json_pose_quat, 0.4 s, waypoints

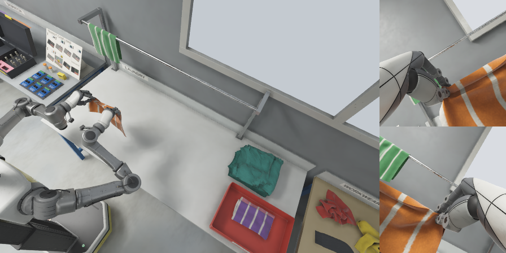R 656 -140 410, 75 8 -66, 66 -2 75, 0, tips 17 43 134, 27 55 136, 4 53 135, -11 49 131. L 663 48 410, 74 -12 -66, -66 2 -75, 0, tips 17 -43 133, 26 -55 136, 2 -53 134, -12 -49 131. Base. Camera 180 -797 1461, 51 18 -84, 48 -87 11
{"right": {"position": [0.656, -0.140, 0.410], "rotation": [0.260, 0.638, 0.650, 0.319], "gripper": 0.000, "thumb": [0.017, 0.043, 0.134], "index": [0.027, 0.055, 0.136], "middle": [0.004, 0.053, 0.135], "ring": [-0.011, 0.049, 0.131]}, "left": {"position": [0.663, 0.048, 0.410], "rotation": [0.253, -0.619, 0.667, -0.328], "gripper": 0.000, "thumb": [0.017, -0.043, 0.133], "index": [0.026, -0.055, 0.136], "middle": [0.002, -0.053, 0.134], "ring": [-0.012, -0.049, 0.131]}, "base": [0.000, 0.000, 0.000]}

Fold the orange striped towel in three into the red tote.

{"right": {"position": [0.655, -0.140, 0.418], "rotation": [0.268, 0.634, 0.647, 0.327], "thumb": [0.023, 0.084, 0.111], "index": [0.018, 0.029, 0.122], "middle": [0.005, 0.041, 0.128], "ring": [-0.011, 0.052, 0.132]}, "left": {"position": [0.661, 0.047, 0.418], "rotation": [0.261, -0.615, 0.664, -0.336], "thumb": [0.022, -0.082, 0.111], "index": [0.018, -0.029, 0.123], "middle": [0.005, -0.042, 0.128], "ring": [-0.012, -0.052, 0.131]}}
